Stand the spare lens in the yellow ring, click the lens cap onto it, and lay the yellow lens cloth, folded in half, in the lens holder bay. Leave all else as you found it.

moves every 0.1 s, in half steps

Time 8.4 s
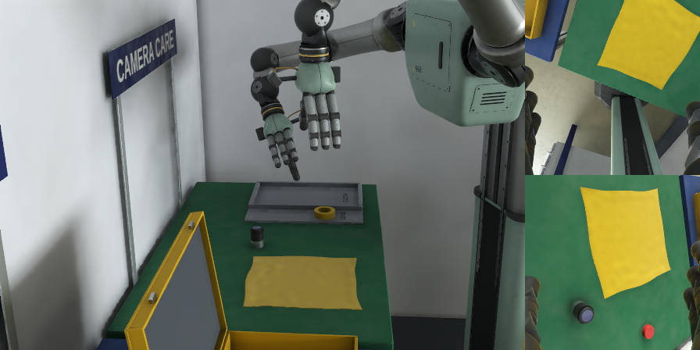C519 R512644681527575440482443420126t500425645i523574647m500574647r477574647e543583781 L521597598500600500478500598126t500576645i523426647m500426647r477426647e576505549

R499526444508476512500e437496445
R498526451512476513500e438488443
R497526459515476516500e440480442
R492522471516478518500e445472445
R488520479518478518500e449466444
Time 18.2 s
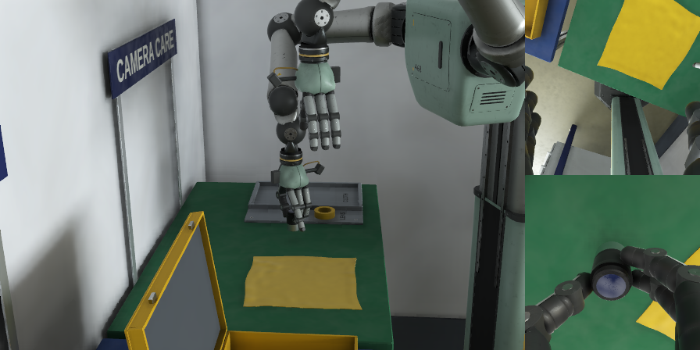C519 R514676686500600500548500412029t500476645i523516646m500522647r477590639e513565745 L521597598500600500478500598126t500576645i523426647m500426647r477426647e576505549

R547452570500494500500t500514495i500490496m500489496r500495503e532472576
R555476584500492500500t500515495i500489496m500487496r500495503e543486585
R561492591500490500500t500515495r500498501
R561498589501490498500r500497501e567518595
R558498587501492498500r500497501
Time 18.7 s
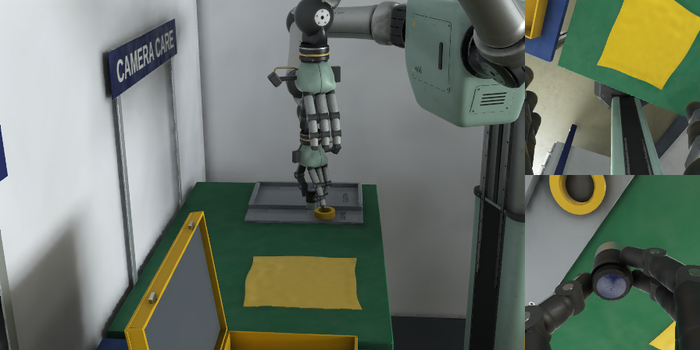C519 R529671709500600500555500417028t500476644i523516646m500522647r477585642e527562770 L521597598500600500478500598126t500576645i523426647m500426647r477426647e576506549

R557502582502492499500
R547510564500494500500r500495502e574518564
R538518552502494499500r500495502e561522547
R524522533e532512524
R513522517
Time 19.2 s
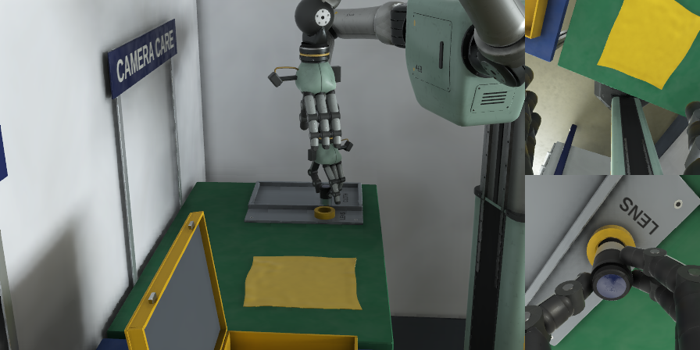C519 R538675723500600500559500419028t500476644i523516646m500522647r477579644e545566786 L521597598499600500478500598126t500576645i523426647m500426647r477426647e576505549

R505514505
hold
R502498499
hold
hold
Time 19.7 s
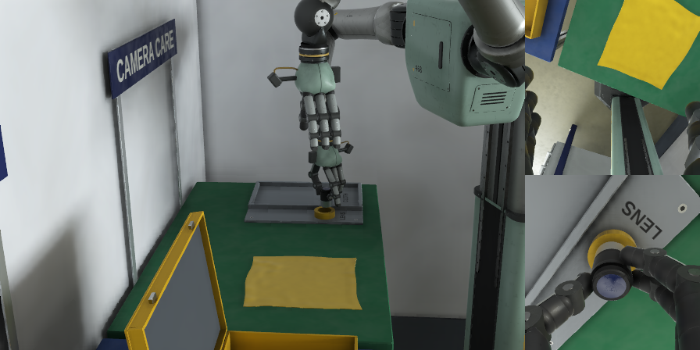C519 R539677723500600500559500419028t500476644i523516646m500522647r477579644e545567786 L521597598500600500478500598126t500576645i523426647m500426647r477426647e576505549

R496502495
R493508490
R493512491
R499512496
R502514499
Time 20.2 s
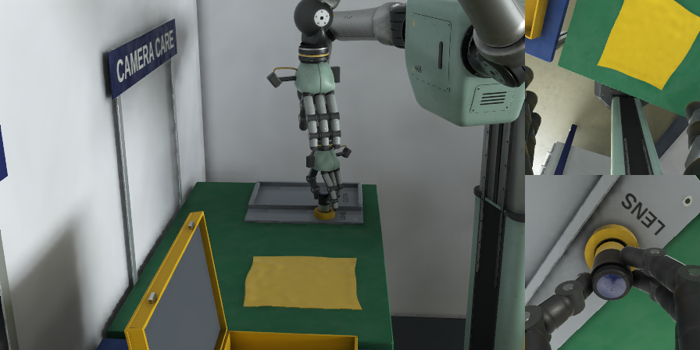C519 R537680722500600500559500419028t500476644i523516646m500522647r477579644e543568784 L521597598500600500478500598126t500576645i523426647m500426647r477426647e575505549

R504516499
R504518499
R502516499
R502508499
R502502499
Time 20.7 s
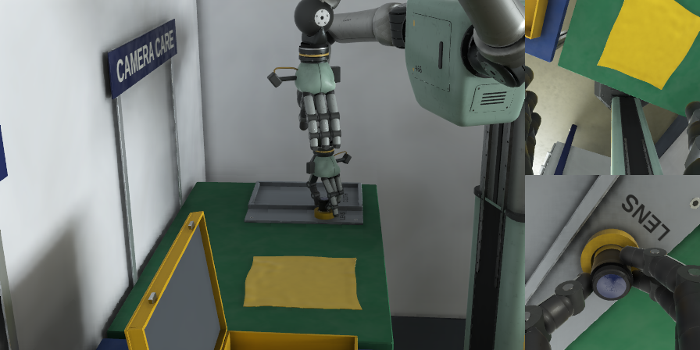C519 R537684722500600500559500419028t500476644i523516646m500522647r477579644e542570783 L521597598500600500478500598126t500576645i523426647m500426647r477426647e576505549

hold
hold
Rt500512497i500492498m500490497
Rt500504499i500497499m500496499
Rt500499500i500501500m500501500
hold
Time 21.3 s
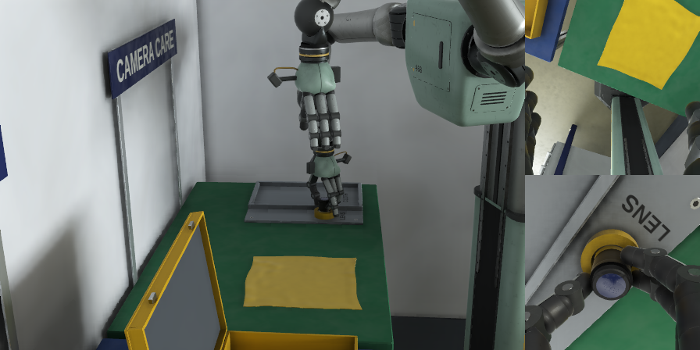C519 R537684722500600500559500419030t500475645i523516646m500522647r477579644e542570783 L521597598500600500478500598126t500576645i523426647m500426647r477426647e576505549

Rt500499500i500501500m500501500
Rm500501500
Rt500497500i500503500m500503500
Rt500493500i500510500m500507500r500508496
Rt500488500i500518499m500509500r500513493
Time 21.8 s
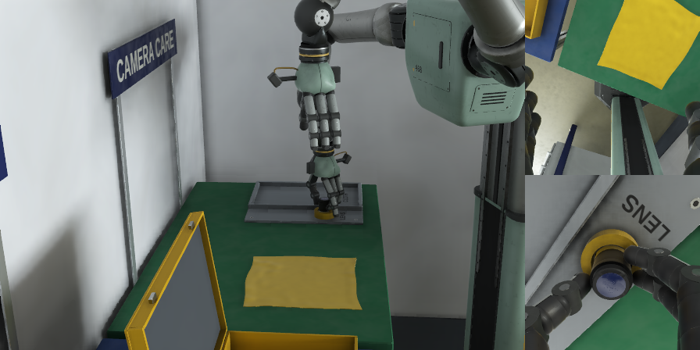C519 R537684722500600500559500419036t500472645i523520647m500526647r477579644e542570783 L521597598500600500478500598126t500576645i523426647m500426647r477426647e576505549

Rt500490500i500515500m500508500r500514492
Rt500495500i500509500r500513491
Rr500511492
R502494499r500508494
R502478499r500505496
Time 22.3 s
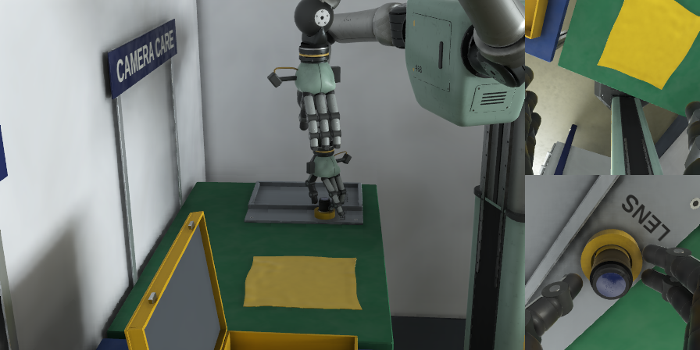C519 R537684722500600500559500419052t500464645i523534646m500534647r477598632e542570783 L521597598500600500478500598126t500576645i523426647m500426647r477426647e576505549

R502460499r500504497
R501448498
R501446498
R502456499
R502470499
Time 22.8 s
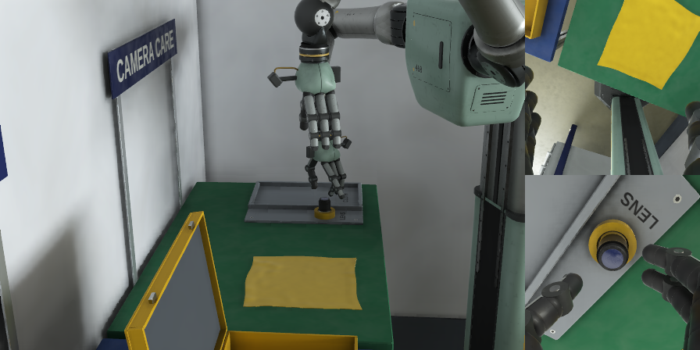C519 R537672722500600500559500419052t500464645i523534646m500534647r477602629e545566786 L521597598500600500478500598126t500576645i523426647m500426647r477426647e576505549

R502484499
hold
hold
hold
hold
R503498497
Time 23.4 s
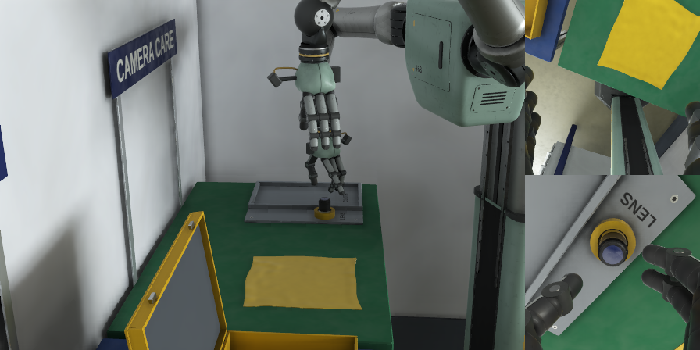C519 R537670722500600500559500419052t500464645i523534646m500534647r477602629e546565787 L521597598500600500478500598126t500576645i523426647m500426647r477426647e575505549

hold
hold
hold
B503503505
B512512518
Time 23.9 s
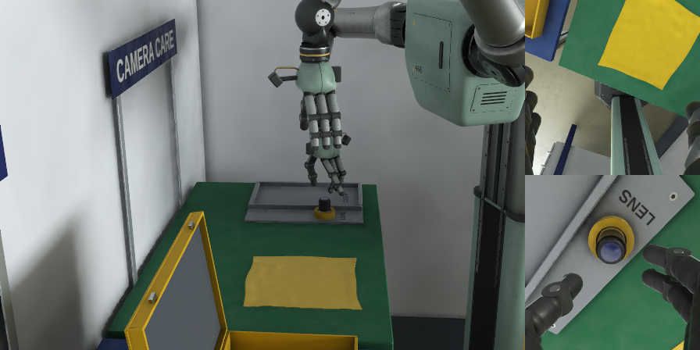C519 R536670721500600500560500420052t500464645i523534646m500534647r477602629e544565786 L522596597499600499477500597126t500576645i523426647m500426647r477426647e576505548

B523523535
R496498486 B530530546
B531532549
B527528542
B518518527
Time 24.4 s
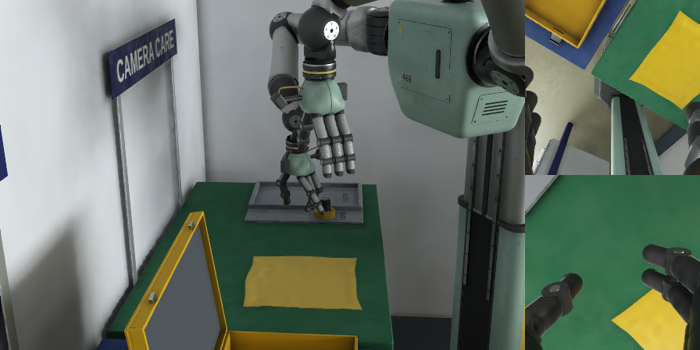C519 R516670684500600501572501431052t500464645i523534646m500534647r477602629e515565753 L521598559500600501462499592126t500576645i523426647m500426647r477426647e584506524

hold
hold
hold
hold
hold
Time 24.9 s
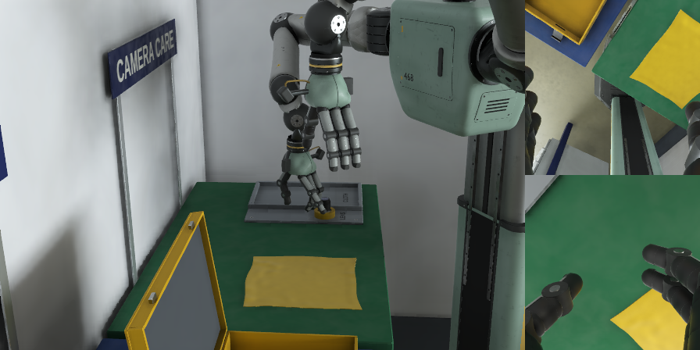C519 R517670687500600500572500431052t500464645i523534646m500534647r477602629e514565751 L523596562499600499461501592126t500576645i523426647m500426647r477426647e585505522

hold
hold
hold
hold
hold
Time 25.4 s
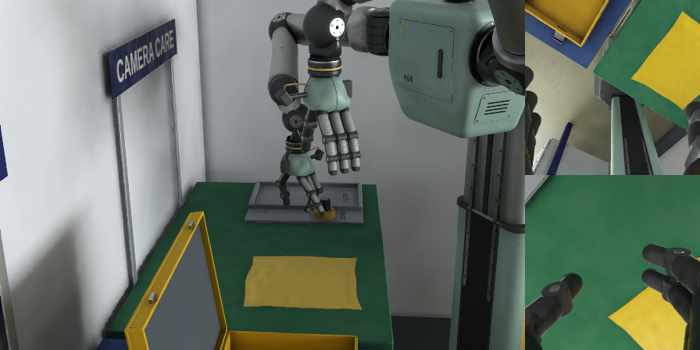C519 R517670685500600500572500431052t500464645i523534646m500534647r477602629e513565750 L523596561499600500461500592126t500576645i523426647m500426647r477426647e585505521

R480498484
R458498466
R437498450500500500500
R426498441
R417498436e449494431
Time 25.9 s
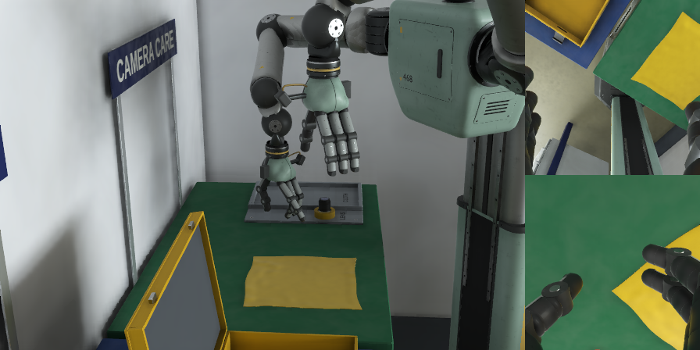C519 R502670674500600500572500431052t500464645i523534646m500534647r477602629e505565741 L523597560500600500461500592126t500576645i523426647m500426647r477426647e585505522

R415498436498500500500e455494430
R417498436e459494430
R419498438
R417498436500500500500
R415496434
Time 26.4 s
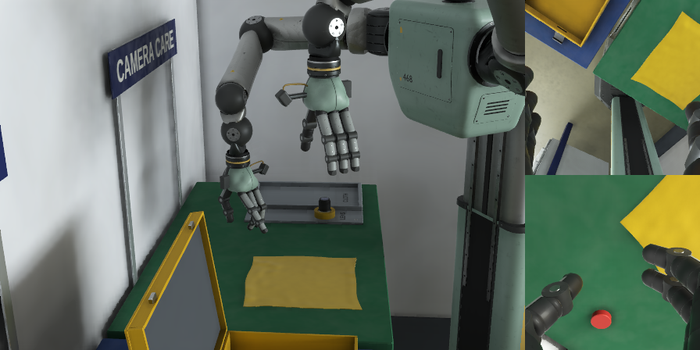C519 R478670657501600500572499431052t500464645i523534646m500534647r477602629e494564721 L523597560500600500461500592126t500576645i523426647m500426647r477426647e585505522

R417498438498500500500
R415498436498500500500
R420506440e479506408
R430514445e485510411
R448528459498500500500e493520428
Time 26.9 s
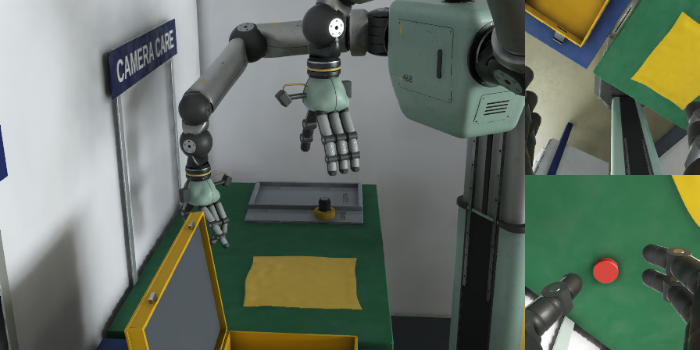C519 R456673641502600499573498431052t500464645i523534646m500534647r477602629e488565699 L523597560500600500461500592126t500576645i523426647m500426647r477426647e585505522

R467542475
R483538488
R493530495
R498516500
hold
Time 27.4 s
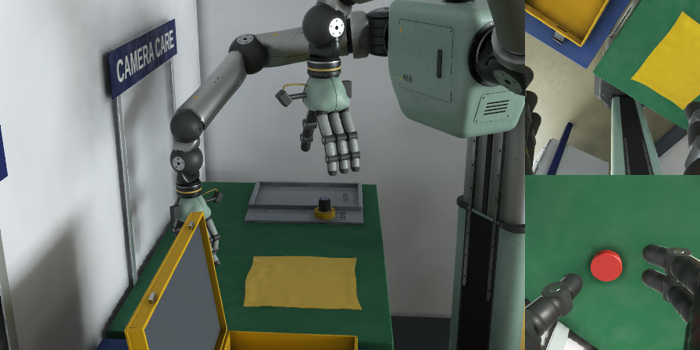C519 R452681638502600498573497431052t500464645i523534646m500534647r477602629e488571691 L523597560500600500461500592126t500576645i523426647m500426647r477426647e585505521

R502498500
hold
R500500500t500502500i500498500m500498500
R491514495t500503500
R483532490t500507499i500495499m500494499r500496503
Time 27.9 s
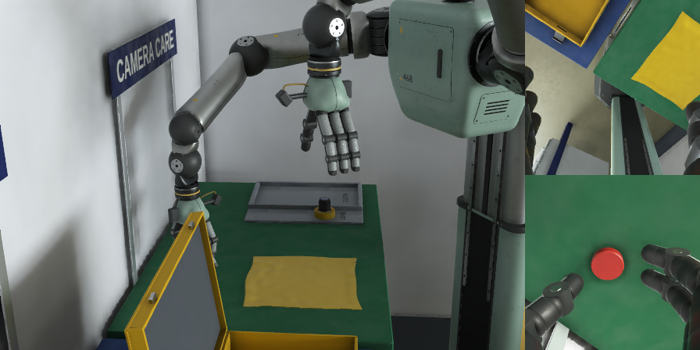C519 R450683637502600498573497431049t500465645i523533647m500532647r477602629e488572689 L523597560500600500461500592126t500576645i523426647m500426647r477426647e585505521

R483542490t500501500i500499500m500499500r500501500
R487540493
R496534498
R500524502r500501499
R504512502m500501500
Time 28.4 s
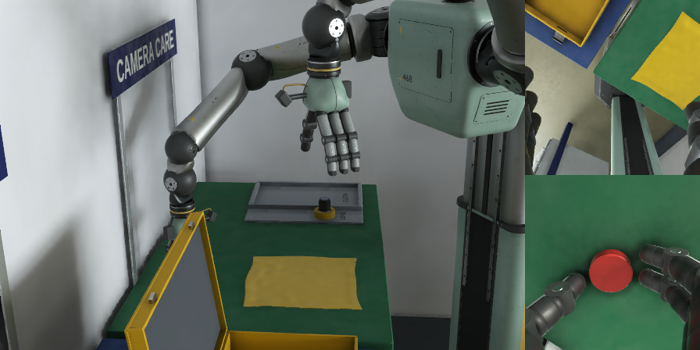C519 R447693636502600498573497431047t500467645i523532646m500531647r477602629e490579681 L523597560500600500461500592126t500576645i523426647m500426647r477426647e585505521

hold
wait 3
Rt500502500i500499500m500498500
Rt500505500i500495500m500495500
hold
Rt500505500i500495500m500495500
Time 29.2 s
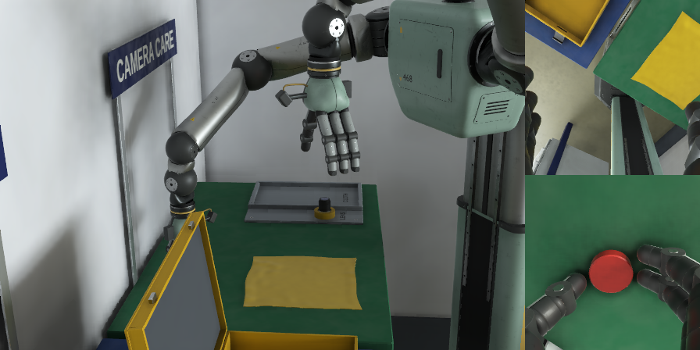C519 R447693636502600498573498431043t500468645i523528646m500529647r477602629e490580682 L523597560500600500461500592126t500576645i523426647m500426647r477426647e585505521

Rt500505500i500495500m500495500
Rt500505500i500495500m500495500
Rt500505500i500495500m500495500
Rt500505500i500495500m500495500
Rt500505500i500495500m500495500
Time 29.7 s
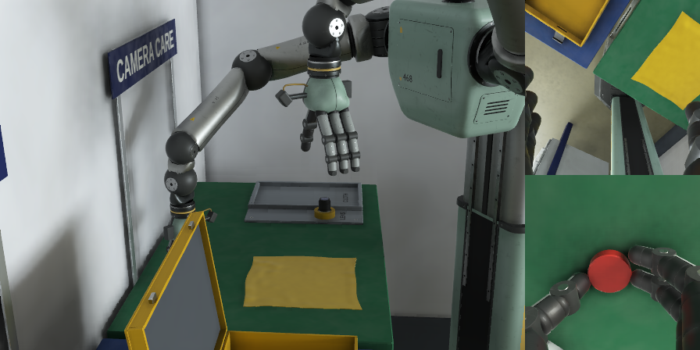C519 R447693636502600498572498431034t500471645i523522646m500523647r477602629e490580682 L523597560500600500461500592126t500576645i523426647m500426647r477426647e585505522

Rt500501500i500495500m500500499
Ri500495500m500500499
Ri500495500
Rt500503499i500500499m500499500
Rt500513496i500493497m500491498r500498502
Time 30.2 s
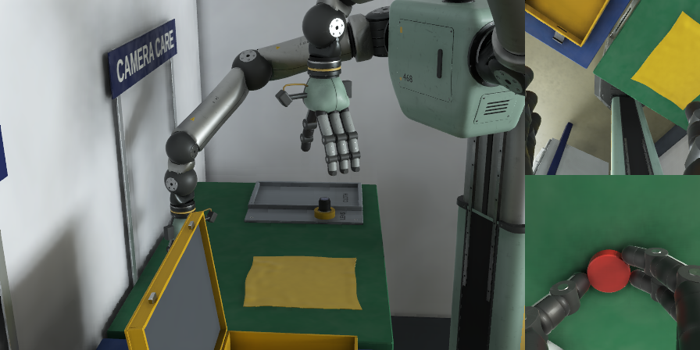C519 R447692636502600498572498431034t500471645i523517647m500523646r477602629e490580682 L523597560500600500461500592126t500576645i523426647m500426647r477426647e585505522

Rt500524492i500486494m500483495r500495504
Rt500530488i500480492m500479492r500494505
R502496500t500528489m500479492r500494505
R502478500m500478492r500494505
R502456502r500493505
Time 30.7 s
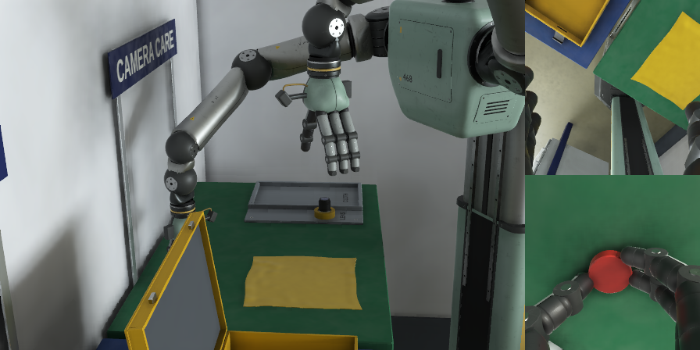C519 R447691636502600498573497431030t500474644i523516646m500522646r477596635e490579682 L523597560500600500461500592126t500576645i523426647m500426647r477426647e585505521

R502436502r500493504
R502426502t500526489r500493504
R502430500r500493504
R502440500r500493504e497464506
R502456500e496474498
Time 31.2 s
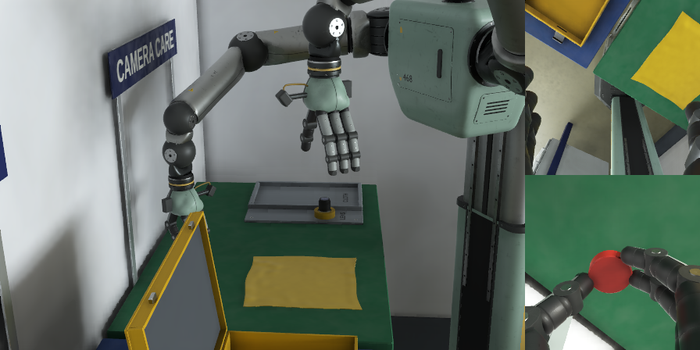C519 R447674636502600498573497431029t500475644i523516646m500522646r477585641e488568688 L523597560500600500461500592126t500576645i523426647m500426647r477426647e585505521

R500468502m500477491r500494503e498482496
R502484502r500495503
hold
hold
hold
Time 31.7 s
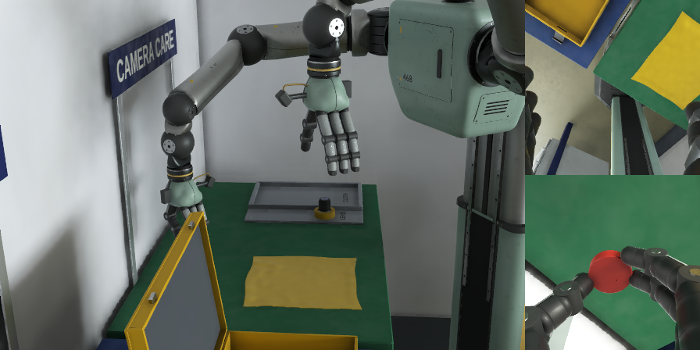C519 R447670636502600498573497431029t500475644i523516646m500522646r477579645e488565689 L523597560500600500461500592126t500576645i523426647m500426647r477426647e585505522

B498502494
B493505483
B487508470
B482511458
B478514448
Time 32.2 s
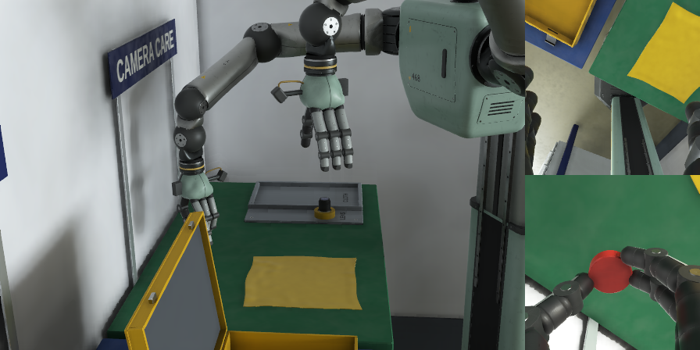C519 R455670652502600498565497424029t500475644i523516646m500522646r477579645e498565699 L522597569500600500471500596126t500576645i523426647m500426647r477426647e581505523

B475517439
B472519433
B470521428
B469521425
B469521424
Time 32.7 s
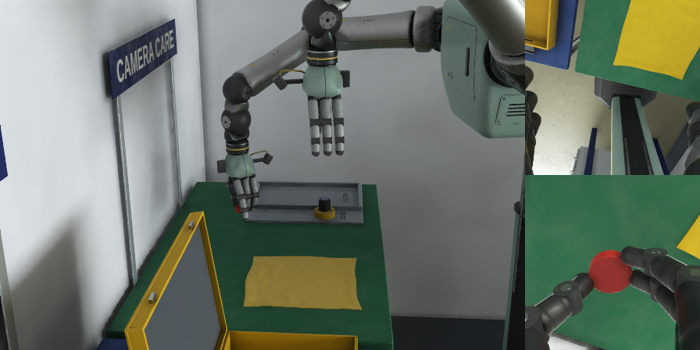C519 R482670689501600497543497410029t500475644i523516646m500522646r477579645e534565721 L525597591500600500497500600126t500576645i523426647m500426647r477426647e570505531

B470521425
B471521428
B473518435
B476516441
B480513451
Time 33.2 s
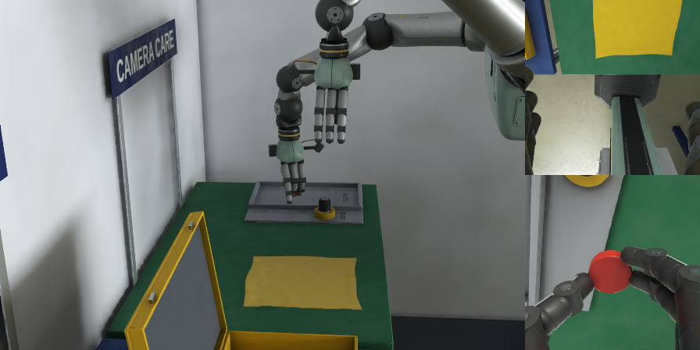C519 R515670715500600497519497402029t500475644i523516646m500522646r477579645e576565734 L533597610499600500522500597126t500576645i523426647m500426647r477426647e561505541

B484511461
B489507474
B494504486
hold
hold
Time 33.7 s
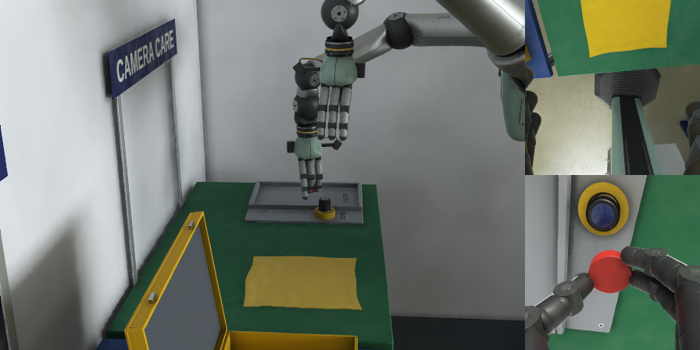C519 R525670721500600497512497401029t500475644i523516646m500522646r477579645e590565736 L535597614500600500529500596126t500576645i523426647m500426647r477426647e558505545

hold
hold
hold
R524496501500496500500
R542500505500490500500
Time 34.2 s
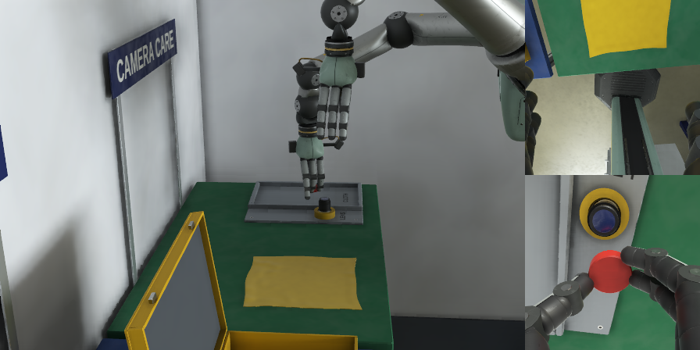C519 R528670721501600497514497401029t500475644i523516646m500522646r477579645e591565737 L535597614499600500529500596126t500576645i523426647m500426647r477426647e559505545

R548508508500488500500
R545514508500490500500
R533520504500494500500
R518520501500496500500
R508512500
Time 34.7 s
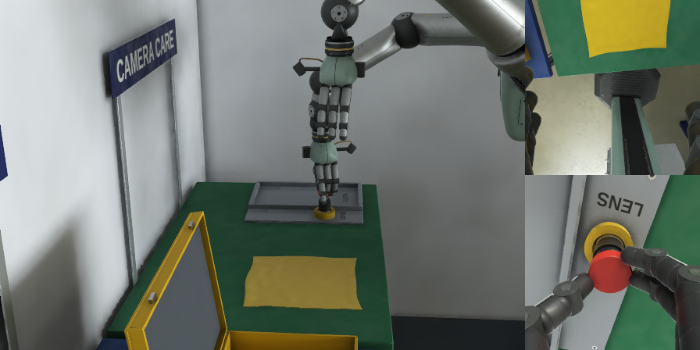C519 R536675723500600497521497402029t500475644i523516646m500522646r477579645e597566744 L535597615499600500529500596126t500576645i523426647m500426647r477426647e559505545

hold
hold
Rt500525490m500476490r500499500
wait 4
R503496500
hold
hold
hold
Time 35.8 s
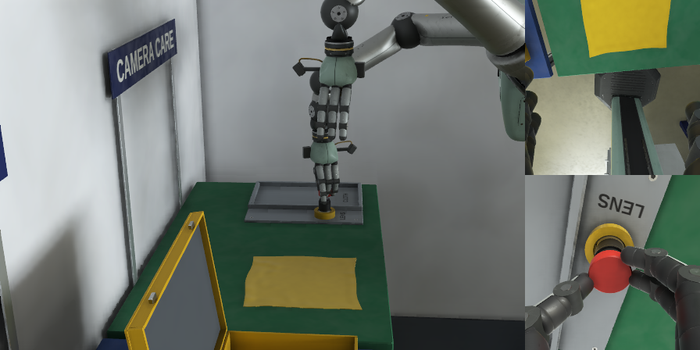C519 R537674723500600497521497402029t500475644i523516646m500521646r477577645e598566744 L535597614499600500529500596126t500576645i523426647m500426647r477426647e559505545

R500508497
R499516496
R500516497
R501512499
R501512499
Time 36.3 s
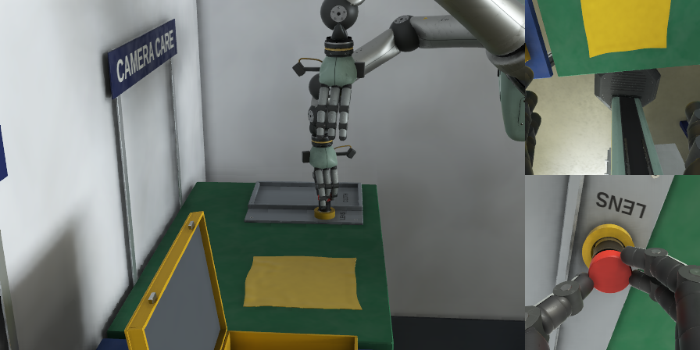C519 R536678723501600497521497402029t500475644i523516646m500521646r477577645e597569743 L535597614500600500529500596126t500576645i523426647m500426647r477426647e558505545

R501512499
R501512499
R503516497
hold
hold
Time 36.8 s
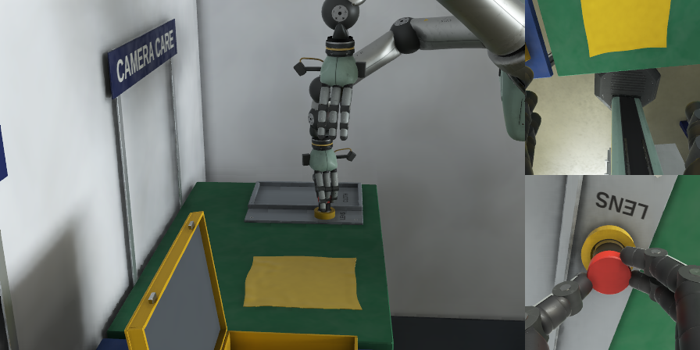C519 R536680723500600497521497402029t500474644i523515645m500521645r477577645e596570742 L536597614499600500529500596126t500576645i523426647m500426647r477426647e558505545

R503504500
R503496500
R501492499
R503486497
hold
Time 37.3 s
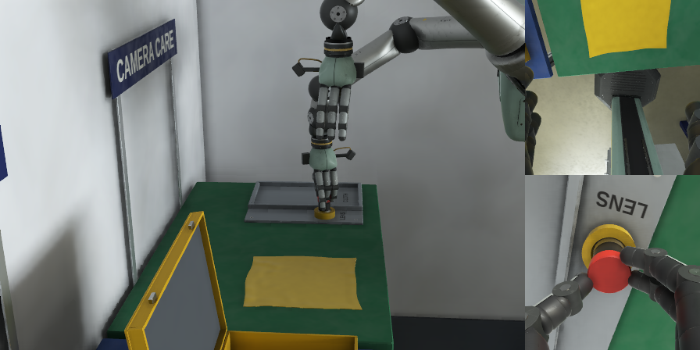C519 R536679723501600497521497402029t500474644i523515645m500521646r477577645e597569743 L535597615500600500529500596126t500576645i523426647m500426647r477426647e558505545

R504492499
hold
hold
R500504500
R501512499
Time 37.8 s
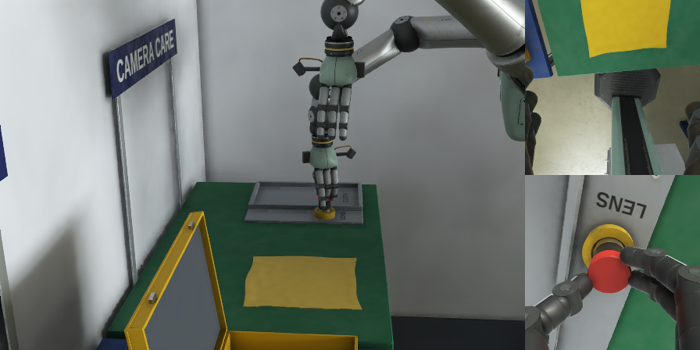C519 R536678723500600497521497402029t500474644i523515646m500521646r477577645e597569743 L535597614499600500529500596126t500576645i523426647m500426647r477426647e559505545

hold
hold
Rt500520493i500487495m500482493
Rt500507498i500495498m500494498
Rt500499500i500501500m500500501
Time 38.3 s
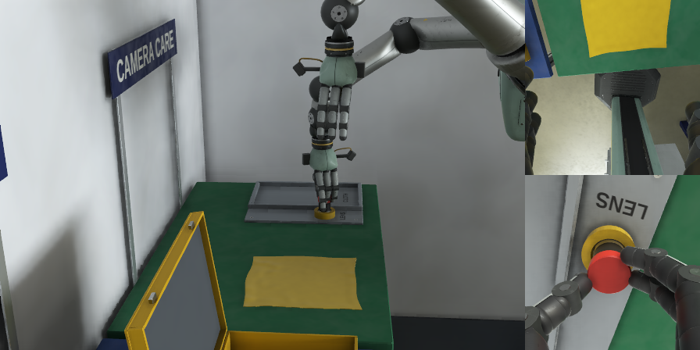C519 R536679723500600497521497402031t500473644i523516646m500521646r477577645e597570743 L535597614499600500529500596126t500576645i523426647m500426647r477426647e558505545

Rm500501500
Ri500501500
R501500499t500500499m500501500
Rt500498500i500503500m500503500
Rt500493500i500510500m500508500r500508496
Rt500488500i500519500m500511500r500514492
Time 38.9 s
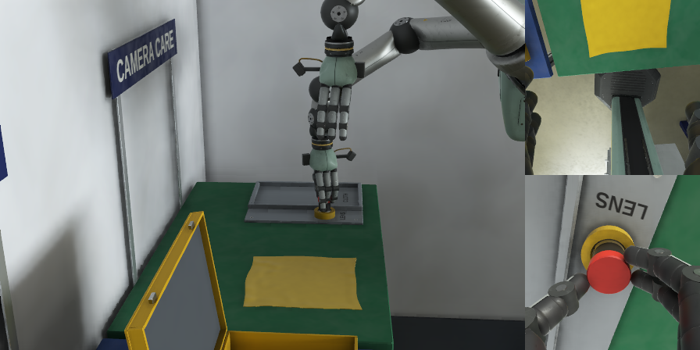C519 R536680723501600497521497402038t500470644i523520646m500525646r477578645e597570742 L535597614500600500529500596126t500576645i523426647m500426647r477426647e558505545

Ri500516500m500510500r500514492
Rt500494500i500510500r500513491
Rt500499500r500510493
R503496500t500502501i500500501r500508494
R501480499
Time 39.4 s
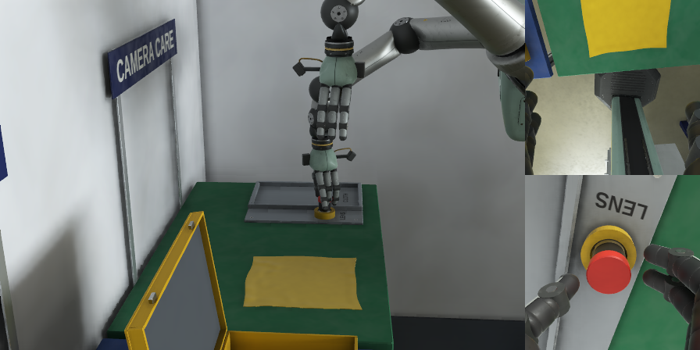C519 R536680723501600497521497402056t500461644i523535646m500535646r477597633e597570743 L535597614499600500529500596126t500576645i523426647m500426647r477426647e559505545

R501462499r500504497
R501452499t500501500
R503452500r500503498e500468503
R501462499e496472499
R501472499r500502499e499486499
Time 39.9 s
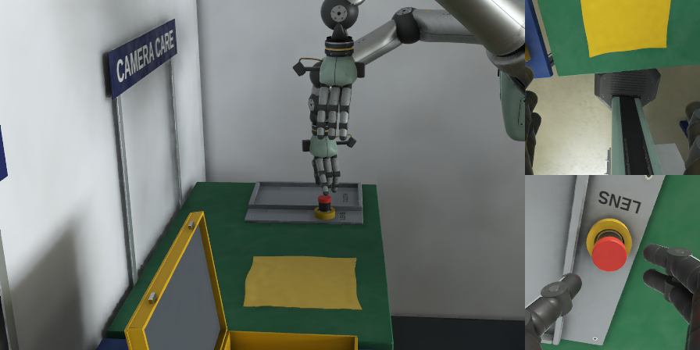C519 R536669723500600497521497402054t500463645i523535647m500535646r477602630e598563745 L535597614499600500529500596126t500576645i523426647m500426647r477426647e558505545

R503484500
hold
R501498499
hold
Ri500501500
Rt500494502i500510501m500506502
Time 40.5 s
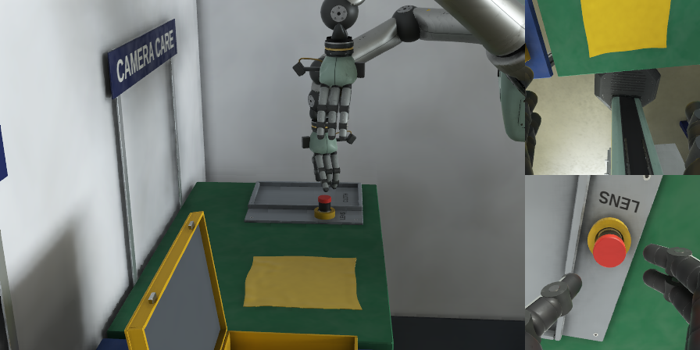C519 R536667723501600497521497402054t500463645i523535647m500535646r477603629e598562745 L535597614499600500529500596126t500576645i523426647m500426647r477426647e559505545

Rt500482504i500529501m500519504
Rt500472502i500551492m500528502
Rt500468499i500555484m500531499
Rt500477498i500541482m500524497
Rm500514497
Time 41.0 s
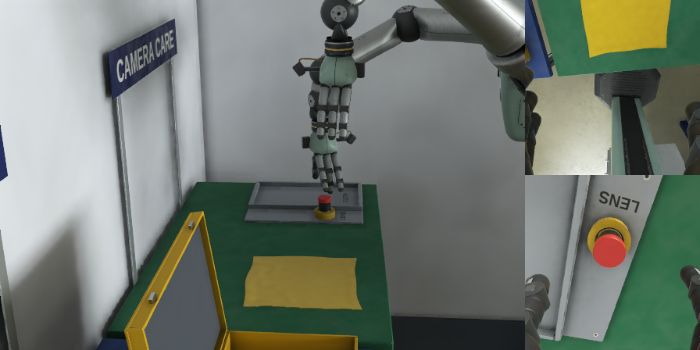C519 R536667723501600497521497402123t500430647i523596634m500571648r477603629e598562745 L535597614499600500529500596126t500576645i523426647m500426647r477426647e559505545

Rt500490497i500510493
Rt500495498
hold
Li500495498r500495498
Li500487494r500487494
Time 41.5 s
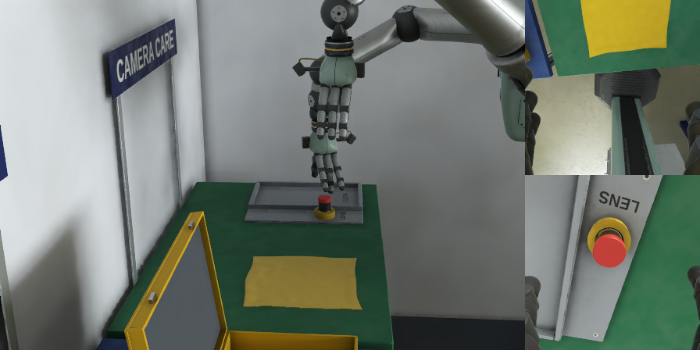C519 R536667723501600497521497402126t500425645i523602630m500574647r477603629e598562745 L535597614499600500529500596126t500576645i523424646m500426647r477424646e559505545

Li500477487r500477487
hold
Li500484489r500484489
Li500490492r500490492
hold
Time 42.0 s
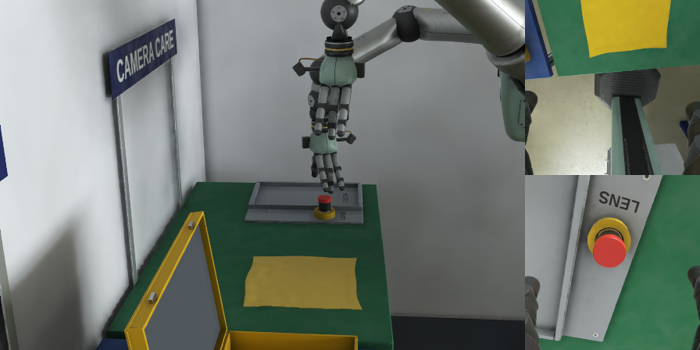C519 R536667723501600497521497402126t500424645i523602630m500574647r477603629e598562745 L535597614499600500529500596126t500576645i523399630m500426647r477399630e559505545

hold
R498498484500492500500t500502500m500498500 L499504496500492500500t500498500m500502500
R496500468500484500500t500505500m500495500 L496510493500482500500t500495500m500505500
R491500449501474501500t500509500m500491500 L493516490500474500500t500492500m500508500
R491500438503468500500t500510500m500490500 L490520490500468500500t500490500m500510500
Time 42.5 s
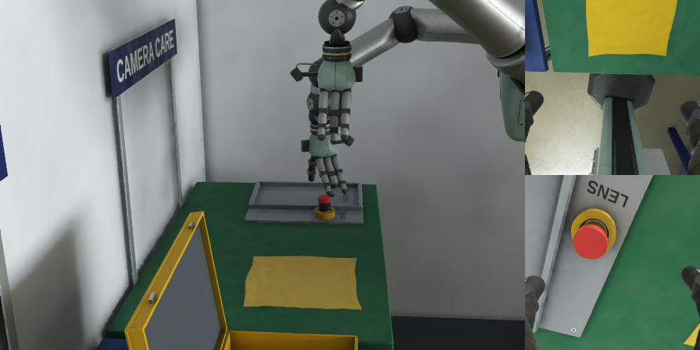C519 R535668715500600498535498407119t500431645i523602630m500567647r477603629e596562742 L534599613500600500514500599119t500570645i523399630m500433647r477399630e557507544

R488500432501466499500t500511500m500489500 L489524489500464500500t500489500m500511500
R488500432500466500500t500509500m500489500 L490524487500464500500t500491500m500511500
R490502431501464501500t500507500m500489500 L491522489500464500500t500493500m500511500
R491502432501464501500t500506500m500489500 L490522490501462501500t500494500m500511500
R490500434500464500500t500506500m500489500 L490522490501462501500t500494500m500511500
